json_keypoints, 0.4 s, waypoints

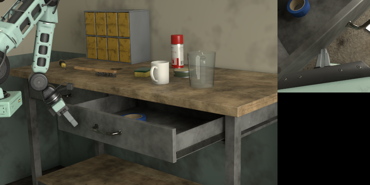R 457 180 49, 55 14 -82, 25 -97 0, 0. Camera 698 -1617 558, 1 98 -21, 100 -2 -4
{"arm": {"points": [390.6, 163.1, 147.7, 454.5, 189.4, 49.0, 459.4, 170.0, 49.1]}}

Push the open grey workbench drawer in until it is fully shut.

{"arm": {"points": [407.3, 186.0, 140.6, 478.9, 214.1, 47.9, 483.8, 194.6, 48.0]}}
